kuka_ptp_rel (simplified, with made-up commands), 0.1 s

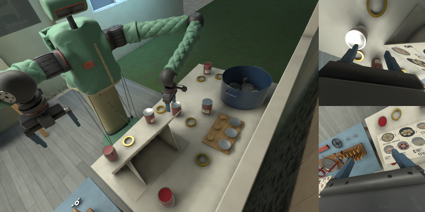R joints 117 63 -100 115 -73 98 -128, 655 -344 1204, 0 0 -100, 0 100 0, 110. L joints 94 51 -105 123 86 -79 95, 631 191 920, -1 0 -100, 40 -92 0, 76. Torso joints 658. Base. Camera 1180 -261 1621, -60 40 -70, 66 74 -14

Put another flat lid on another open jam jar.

L: PTP_REL {A1 -0.28, A2 -0.03, A3 0.13, A4 -3.24, A5 0.49, A6 0.17, A7 -3.23}
